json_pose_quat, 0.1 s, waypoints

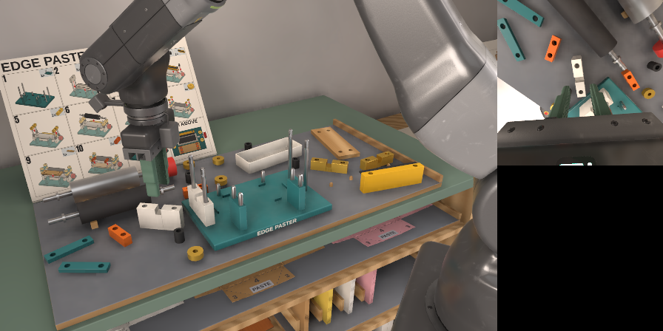R 600 -20 925, -1 0 -100, 28 -96 0, 32. Base. Camera 122 483 1319, 44 -76 -48, -87 -49 -4
{"arm": {"position": [0.600, -0.020, 0.925], "rotation": [0.002, -0.990, -0.142, 0.002], "gripper": 0.032}, "base": [0.000, 0.000, 0.000]}

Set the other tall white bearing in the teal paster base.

{"arm": {"position": [0.603, -0.018, 0.912], "rotation": [0.002, -0.987, -0.164, -0.001]}}
